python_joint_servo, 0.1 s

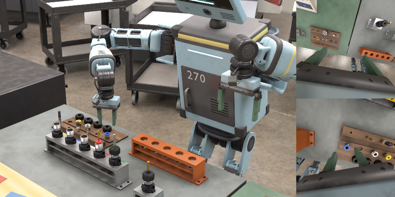R joints 104 68 -112 121 81 -74 26, 361 -331 103, 0 0 -100, 46 -89 0, 53. L joints 130 55 -96 90 -73 107 -143, 457 357 401, 0 0 -100, 0 -100 0, 110. Torso joints 504. Base. Camera 1644 998 1021, -70 -59 -40, -65 76 0
right.servo_j([1.820, 1.191, -1.954, 2.116, 1.419, -1.283, 0.460])
right.gripper.move(0.053)
left.servo_j([2.269, 0.957, -1.682, 1.565, -1.273, 1.876, -2.503])
left.gripper.move(0.110)
torso.move(0.504)
base.move(0.000, 0.000, 0.000)

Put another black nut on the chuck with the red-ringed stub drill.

right.servo_j([1.785, 1.338, -1.985, 2.174, 1.349, -1.253, 0.283])
